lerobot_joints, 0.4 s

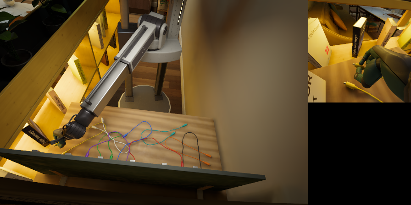R joints 34 77 284 -42 -69 132, 658 -562 40, 35 -33 -88, -79 -60 -9, 0, tips 17 36 105, 19 56 103, 7 33 77, -8 29 70, -17 30 61. Torso joints 705. Base. Camera 1011 -161 899, -57 15 -81, 12 99 9
{"j1.pos": 34.1, "j2.pos": 77.4, "j3.pos": 284.4, "j4.pos": -42.1, "j5.pos": -69.5, "j6.pos": 132.0, "grip.pos": 0, "thumb_x.pos": 17.4, "thumb_y.pos": 36.2, "thumb_z.pos": 104.9, "index_x.pos": 19.2, "index_y.pos": 56.2, "index_z.pos": 103.0, "middle_x.pos": 6.9, "middle_y.pos": 32.7, "middle_z.pos": 77.1, "ring_x.pos": -8.1, "ring_y.pos": 29.1, "ring_z.pos": 69.9, "little_x.pos": -16.7, "little_y.pos": 30.1, "little_z.pos": 60.8, "t1.pos": 705.0, "forward.pos": 0.0, "left.pos": 0.0, "turn_left.pos": 0.0}

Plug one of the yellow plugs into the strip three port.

{"j1.pos": 33.0, "j2.pos": 82.3, "j3.pos": 231.3, "j4.pos": -46.2, "j5.pos": -68.5, "j6.pos": 127.7, "grip.pos": 0, "thumb_x.pos": 19.5, "thumb_y.pos": 52.2, "thumb_z.pos": 93.8, "index_x.pos": 22.5, "index_y.pos": 42.8, "index_z.pos": 93.1, "middle_x.pos": 6.9, "middle_y.pos": 31.3, "middle_z.pos": 71.9, "ring_x.pos": -8.1, "ring_y.pos": 28.8, "ring_z.pos": 64.8, "little_x.pos": -16.6, "little_y.pos": 30.2, "little_z.pos": 57.7, "t1.pos": 705.0, "forward.pos": 0.1, "left.pos": 0.0, "turn_left.pos": 0.0}
